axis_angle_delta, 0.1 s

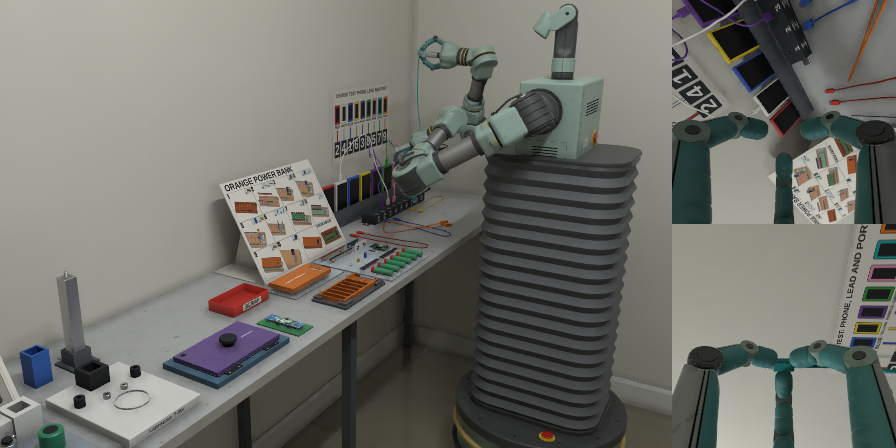R 565 -179 587, 100 0 7, 6 50 -86, 15, tips 0 -16 132, 14 7 132, -14 8 132. L 505 60 238, 74 0 -68, -68 0 -74, 36, tips 0 26 133, 23 -13 133, -23 -13 133. Base. Camera -464 1968 679, 52 -80 -29, -84 -54 0

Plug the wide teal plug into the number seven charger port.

right position: -0.4 4.9 4.4; rotation: 0.45 0.83 0.32 0.1; gripper: 0.1; thumb: 0.0 1.0 -0.6; index: -1.2 -0.6 -1.0; middle: 1.2 -0.7 -0.8
left position: -1.0 -2.9 0.0; rotation: -0.45 0.77 -0.45 0.4; gripper: 3.6; thumb: 0.0 0.0 0.0; index: 0.0 0.0 0.0; middle: 0.0 0.0 0.0
base: 0.0 0.0 0.0
